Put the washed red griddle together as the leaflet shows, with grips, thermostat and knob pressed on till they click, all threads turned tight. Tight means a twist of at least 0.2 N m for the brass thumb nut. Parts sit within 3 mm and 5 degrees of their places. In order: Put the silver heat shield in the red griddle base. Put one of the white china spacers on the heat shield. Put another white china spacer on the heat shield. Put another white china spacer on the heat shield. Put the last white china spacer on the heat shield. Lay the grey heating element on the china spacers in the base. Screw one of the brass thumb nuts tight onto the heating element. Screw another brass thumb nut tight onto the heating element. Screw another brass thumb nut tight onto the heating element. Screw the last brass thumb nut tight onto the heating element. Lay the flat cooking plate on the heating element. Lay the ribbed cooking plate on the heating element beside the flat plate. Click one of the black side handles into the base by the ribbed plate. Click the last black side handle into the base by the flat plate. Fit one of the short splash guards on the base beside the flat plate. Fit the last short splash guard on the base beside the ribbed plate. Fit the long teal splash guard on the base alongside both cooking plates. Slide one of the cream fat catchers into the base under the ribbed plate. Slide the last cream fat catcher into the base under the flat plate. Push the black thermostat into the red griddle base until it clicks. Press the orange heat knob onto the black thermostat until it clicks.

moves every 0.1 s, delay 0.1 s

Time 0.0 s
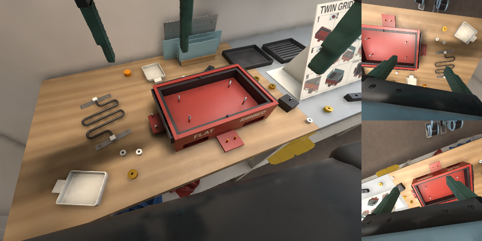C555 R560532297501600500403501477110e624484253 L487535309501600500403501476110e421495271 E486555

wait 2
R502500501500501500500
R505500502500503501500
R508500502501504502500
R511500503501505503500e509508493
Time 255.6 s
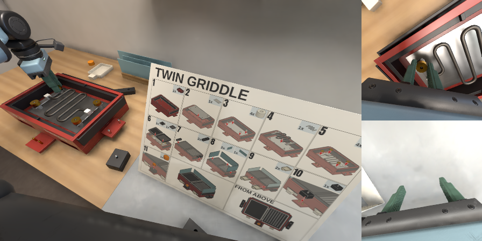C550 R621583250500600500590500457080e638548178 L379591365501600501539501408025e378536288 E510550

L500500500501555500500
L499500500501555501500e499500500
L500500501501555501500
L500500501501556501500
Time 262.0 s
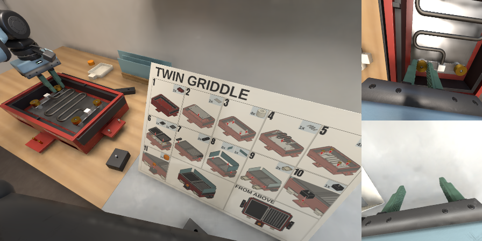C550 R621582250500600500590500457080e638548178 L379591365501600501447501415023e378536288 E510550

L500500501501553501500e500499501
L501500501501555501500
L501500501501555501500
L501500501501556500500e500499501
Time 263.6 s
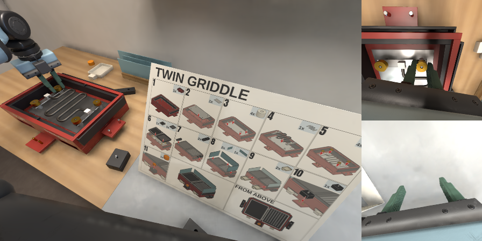C550 R621583250500600500590500457080e638548178 L379591365501600501567499574023e378537288 E510550

L501500500501508500500e499497500
L501500500500467500500
L500499500500449499500
L500501500500446499500
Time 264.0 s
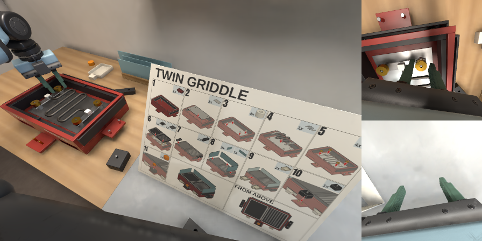C550 R621583250500600500590500457080e638548178 L379592365501600501563499578033e377537288 E510550

L500500500500445499500
L500500500499445499500e501498501
L499500500499445500500
L500499500500445500500
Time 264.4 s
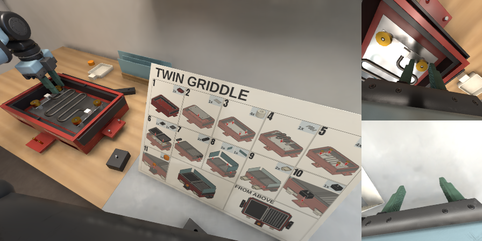C550 R621583250500600500590500457080e638548178 L379592365501600501484499599033e377537288 E510550

L500500500500445499500e500497501
L500501500499445499500
L500500500499445499500
L500501500500445499500
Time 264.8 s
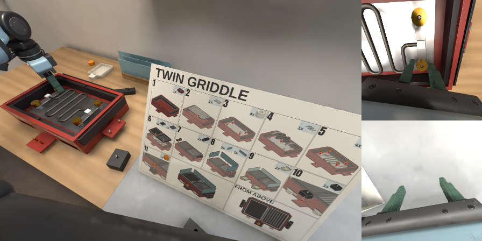C550 R621583250500600500590500457080e638548178 L379592365501600501416500555033e378537288 E510550

L500500500500445500500
L500499500499445500500e501497499
L500499500500445499500
L500500500500445499500
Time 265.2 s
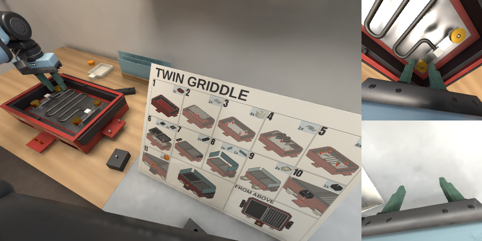C550 R621583250500600500590500457080e638548178 L379592365501600501403501474033e378537288 E510550

L500501500499446499500
L500500500499445499500e501497501
L500500500500445500500
L500499500500445500500
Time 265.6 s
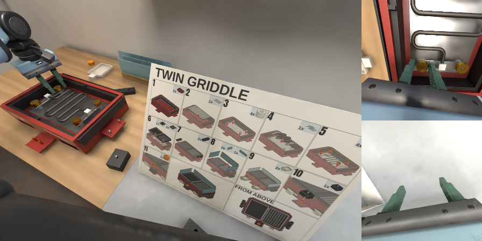C550 R621583250500600500590500457080e638548178 L379592365501600501454501411033e378537288 E510550

L500500500500445499500
L500500500500445499500e499497498
L500500500500445499500
L500499500500445499500
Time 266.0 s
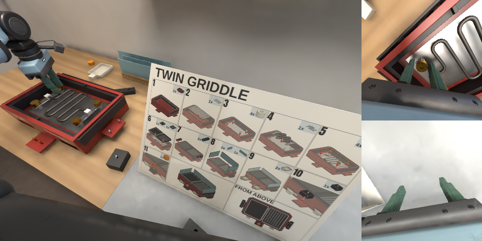C550 R621583250500600500590500457080e638548178 L379592365501600501535501406033e378536288 E510550

L500501500499445500500
L500501500499452500487e501497500
L500500500500491500500
L500499500501533500500
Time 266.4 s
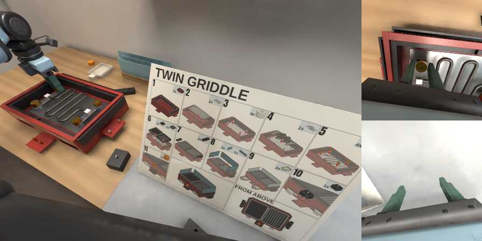C550 R621583250500600500590500457080e638548178 L379592365501600501587500451026e378536288 E510550

L500499500501552500500
L500499500500551501500
L500499500500531501493
L500499500501511500504
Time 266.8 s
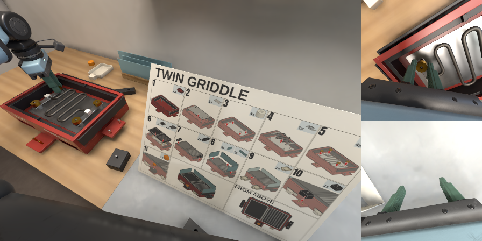C550 R621583250500600500590500457080e638548178 L379592365501600501536501407025e378537288 E510550

hold
hold
L500499500500500500500
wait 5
L500498500
hold
hold
L500498500500523500500e501496501
L500498500500547501500
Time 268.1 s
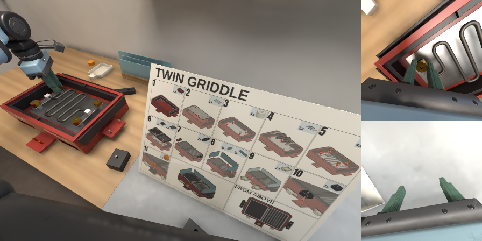C550 R621583250500600500590500457080e638548178 L379592365501600501532501405025e377537288 E510550

L500498500501555501500
L500498500501555501500
L500498501501554500500e500498499
L500498501501555500500
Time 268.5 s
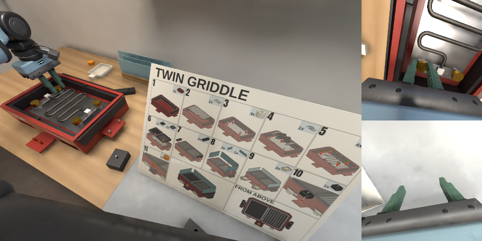C550 R621583250500600500590500457080e638548178 L379592365501600501458501409025e377537288 E510550

L500498501501555501500
L500498501501555501500
L500498501501555501500e500500501
L501498501501555501500
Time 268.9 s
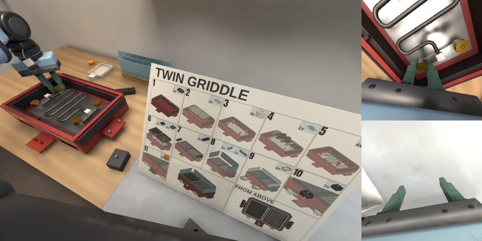C550 R621583250500600500590500457080e638548178 L379592365501600501405501470025e378537288 E510550

L501498501501555501500
L501498501501555500500e500498500
L501498501501555500500
L501498501501555501500
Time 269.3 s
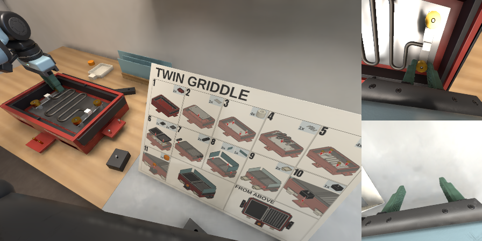C550 R621583250500600500590500457080e638548178 L379592365501600501414500551025e378537288 E510550

L502498501501556501500
L502498501501555501500e500499501
L502498501501555500500
L502498501501556500500
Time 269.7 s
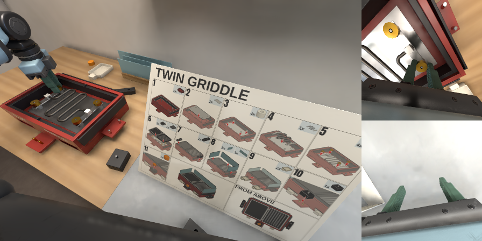C550 R621583250500600500590500457080e639548178 L379592365500600501470499595025e378537288 E510550

L502498500501555500500e499498499
L502498500501555500500
L502498500501555500500
L502498500501548500510
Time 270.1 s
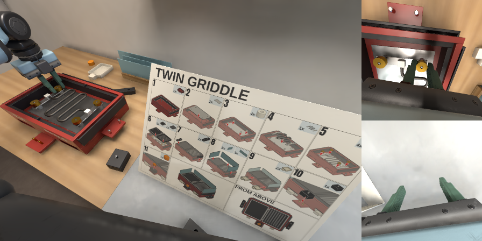C550 R621583250500600500590500457080e639548178 L379592365501600501559499581025e378537288 E510550

L502498500500509500508
L500499499500467500500e499497499
L499501499500448499500
L499500500500445499500
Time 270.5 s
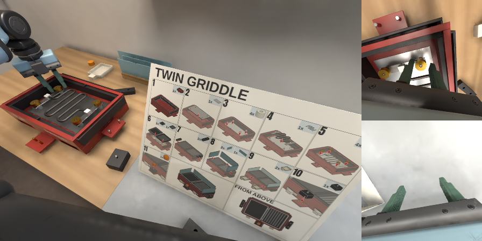C550 R621583250500600500590500457080e638548178 L379591365500600501571499570035e377537288 E510550

L500500500499445499500
L501501500499445499500e501498500
L501501500500445500500
L500500500500445500500
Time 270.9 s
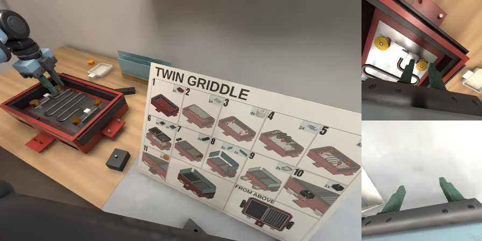C550 R621582250500600500590500457080e638548178 L379591365501600501495499600033e377537288 E510550

L499500500499445499500e501499499
L500500500499444499500
L501500500500445499500
L500500500500445499500e499499499
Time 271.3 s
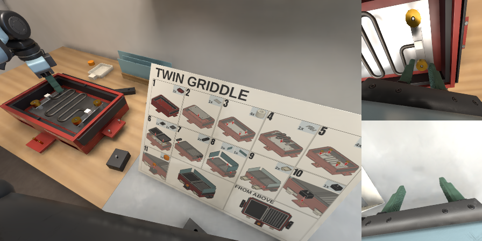C550 R621583250500600500590500457080e638548178 L379591365501600501423500563033e378537288 E510550

L499499500500446499500
L500499500499445500500
L500500500499445499500e501498501
L500501500500444499500
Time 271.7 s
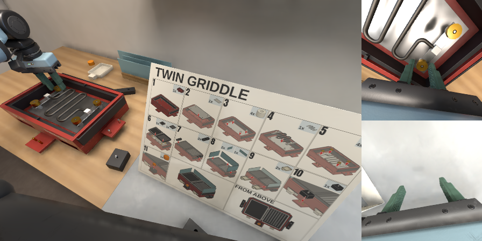C550 R621583250500600500590500457080e638548178 L379591365501600501401501485033e378537288 E510550

L500500500500445500500
L500500500500446499500
L500500500500445499500e499498499
L500500500499445499500
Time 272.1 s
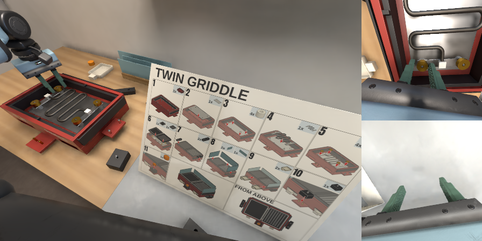C550 R621583250500600500590500457080e638548178 L379591365501600501445502417033e377537288 E510550

L501499500499445499500
L500500500500444500500e499498498
L499501500500445500500
L500500500500453499488
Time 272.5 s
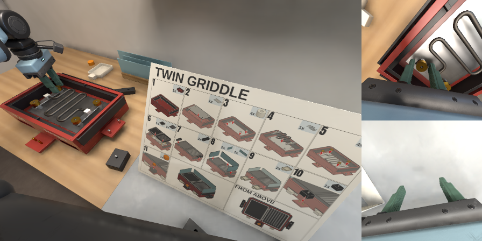C550 R621583250500600500590500457080e638548178 L379591365501600501525501403033e377536288 E510550

L500500500500491500500
L500500500500529500500
L500500500500529500493
Le500498499
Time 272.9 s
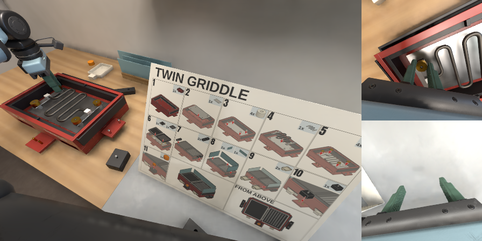C550 R621583250500600500590500457080e638548178 L379591365501600501542501409025e377536288 E510550

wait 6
L500501500
hold
hold
L500501500500523501490
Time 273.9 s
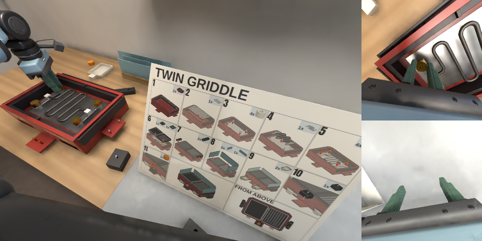C550 R621583250500600500590500457080e638548178 L379591365501600501533501405025e378536288 E510550

L500501500500547501500
L500501501501554500500e500500501
L500501501501555500500
L499501501501556501500
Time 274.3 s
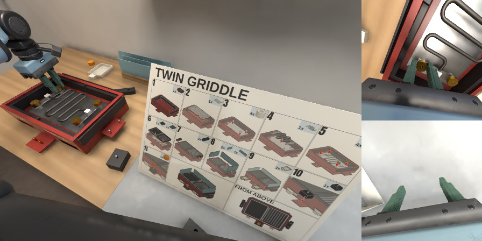C550 R621583250500600500590500457080e638548178 L379591365501600501478501402025e378536288 E510550

L500501501501555501500e499499499
L500501501501554501500
L500501502501555500500
L500501502501556500500
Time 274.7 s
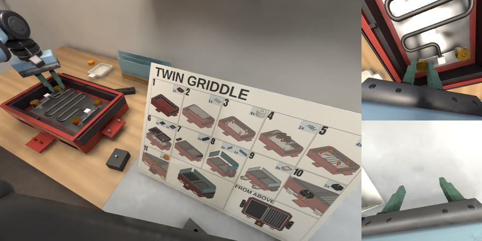C550 R621583250500600500590500457080e638548178 L379591365501600501419501442025e377536288 E510550

L500501502501555501500e500500500
L501501502501555501500
L501501502501555501500
L501501502501556501500e500498499
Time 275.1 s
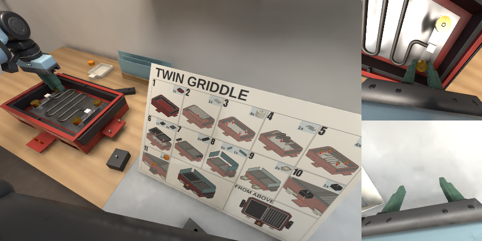C550 R621583250500600500590500457080e638548178 L379592365501600501405501531025e378537288 E510550

L501500502501553501500
L502500502501539501500
L502500502501526500500
L502500501501520500500
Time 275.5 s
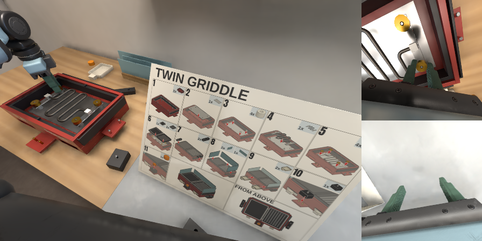C550 R621583250500600500590500457080e638548178 L379592365501600500446500584025e378537288 E510550

L502500501501519500500
L502500501501518500500
L502500501501518500500
L502500501501518500500
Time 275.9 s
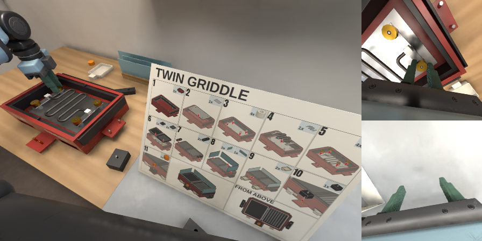C550 R621583250500600500590500457080e638548178 L379592365500600500478500598025e378538288 E510550

L502500501501518500500
L502500501501519500500
L502500501501519500500e499497498
L502500501501518500500
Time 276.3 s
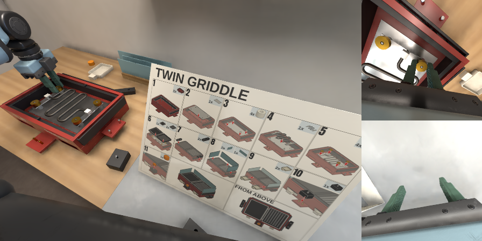C550 R621583250500600500590500457080e638548178 L379592365500600500506500600025e378538288 E510550

L502500501501518500500
L502500501501519499500
L502500501501518499500
L500500500500499500500
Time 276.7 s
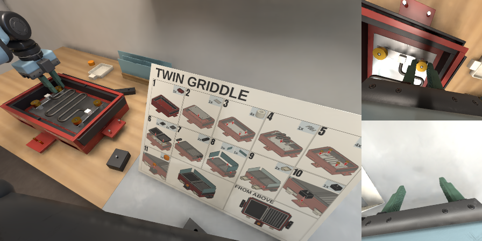C550 R621583250500600500590500457080e638548178 L379592365500600501532499595025e378538288 E510550

hold
hold
hold
hold
L500500500500500500513
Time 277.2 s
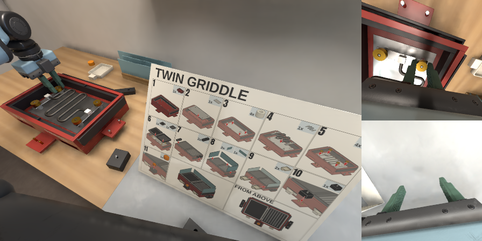C550 R621583250500600500590500457080e638548178 L379592365500600501532499595024e378538288 E510550

hold
hold
hold
hold
L500490500
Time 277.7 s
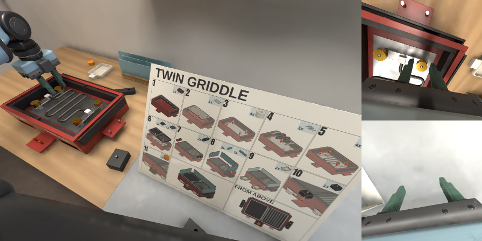C550 R621583250500600500590500457080e638548178 L379592365500600501532499595037e378538288 E510550

L500476500500500500487
L508469496
L520470490499500499500
L532479485499501498500
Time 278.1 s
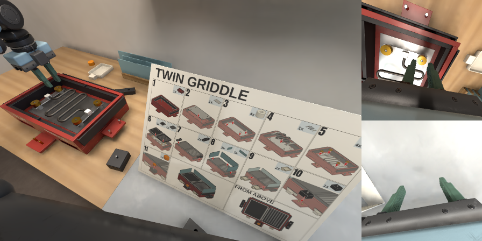C550 R621583250500600500590500457080e638548178 L380583365500600501532499595024e378535288 E510550

Re500501500 L541488480499502498500e492494490
L545494477499502498500e492496491
L546495477499502497500e495497494
L546498477498501497500
